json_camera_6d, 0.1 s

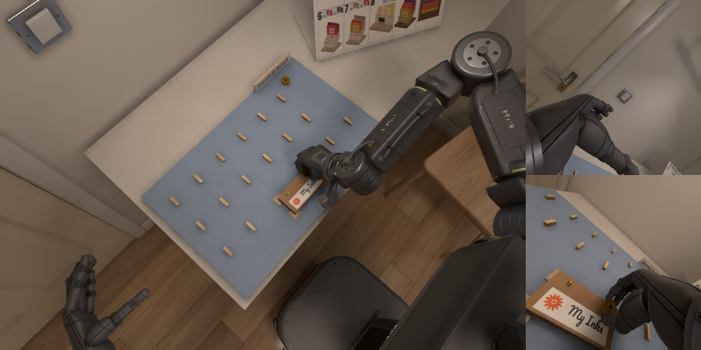R 110 -7 875, -3 33 94, -65 -72 23, 18, tips 12 24 104, 20 53 105, 5 54 105, -8 36 47, -18 34 43. L -212 147 501, 46 -83 30, 89 44 -13, 81, tips 13 10 103, 18 -89 104, 3 -89 105, -11 -90 102, -24 -88 86. Camera 868, 3 -33 -94
{"right": {"position": [0.110, -0.007, 0.875], "rotation": [-0.757, 0.609, -0.239, -0.653, -0.721, 0.231], "gripper": 0.018, "thumb": [0.012, 0.024, 0.104], "index": [0.020, 0.053, 0.105], "middle": [0.005, 0.054, 0.105], "ring": [-0.008, 0.036, 0.047], "little": [-0.018, 0.034, 0.043]}, "left": {"position": [-0.212, 0.147, 0.501], "rotation": [0.020, -0.327, -0.945, 0.886, 0.443, -0.134], "gripper": 0.081, "thumb": [0.013, 0.010, 0.103], "index": [0.018, -0.089, 0.104], "middle": [0.003, -0.089, 0.105], "ring": [-0.011, -0.090, 0.102], "little": [-0.024, -0.088, 0.086]}}

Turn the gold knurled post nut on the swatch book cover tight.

{"right": {"position": [0.111, -0.009, 0.870], "rotation": [-0.652, 0.709, -0.270, -0.758, -0.623, 0.195], "gripper": 0.019, "thumb": [0.012, 0.023, 0.104], "index": [0.020, 0.054, 0.105], "middle": [0.005, 0.055, 0.105], "ring": [-0.008, 0.035, 0.047], "little": [-0.018, 0.034, 0.043]}, "left": {"position": [-0.212, 0.147, 0.501], "rotation": [0.022, -0.326, -0.945, 0.886, 0.444, -0.133], "gripper": 0.081, "thumb": [0.013, 0.010, 0.103], "index": [0.018, -0.089, 0.104], "middle": [0.003, -0.089, 0.105], "ring": [-0.011, -0.090, 0.102], "little": [-0.024, -0.088, 0.086]}}
